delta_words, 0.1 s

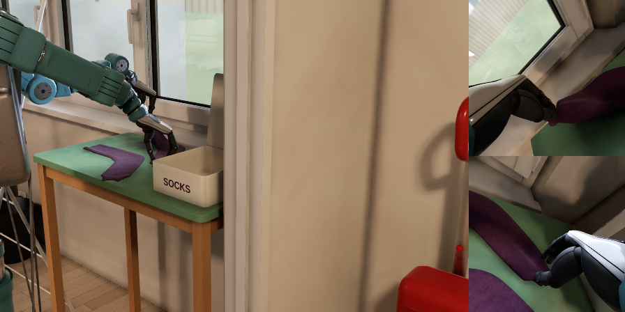R -225 492 1644, 0 100 0, 100 0 4, 31, tips 14 24 124, 21 70 126, 4 69 125. L -309 436 1943, 0 100 0, -71 0 -70, 0, tips 13 -38 126, 20 -51 126, 4 -49 126. Base. Camera 522, 0 29 96, 100 0 0

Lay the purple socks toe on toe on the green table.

R down 12 tipaway 0 close 1t501501500i500500500m500500500 L right 0t503482494i499511496m501504498
